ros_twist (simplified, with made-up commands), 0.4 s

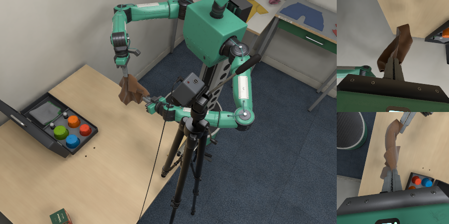R 644 -32 349, 1 27 -96, 69 70 20, 2. L 603 106 252, 10 -93 -37, 99 10 0, 2. Base. Camera 1139 850 1418, -41 -42 -81, -80 59 11

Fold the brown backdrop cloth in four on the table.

right_twist: {linear: {x: -0.026, y: -0.023, z: -0.050}, angular: {x: 0.28, y: 0.15, z: -0.42}}
right_gripper: {position: 0.001}
left_twist: {linear: {x: -0.003, y: 0.026, z: 0.070}, angular: {x: 0.43, y: 0.04, z: -0.03}}
left_gripper: {position: 0.000}
cmd_vel: {linear: {x: 0.000, y: 0.000}, angular: {z: 0.000}}
